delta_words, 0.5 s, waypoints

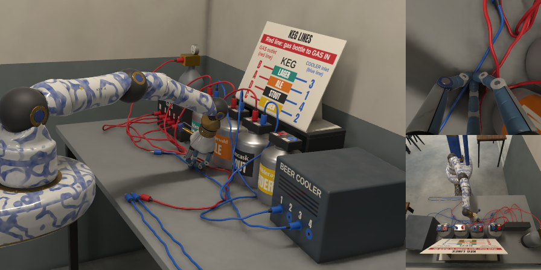R 11 701 1683, -25 91 34, 79 -1 61, 1, tips 0 -10 148, 6 4 148, -7 6 146. Base. Camera 1478, 2 33 94, 100 -6 0

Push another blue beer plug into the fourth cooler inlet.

R left 6 up 2 near 15 tipaway 0 close 1t500512494i488492492m511492493 B500500500
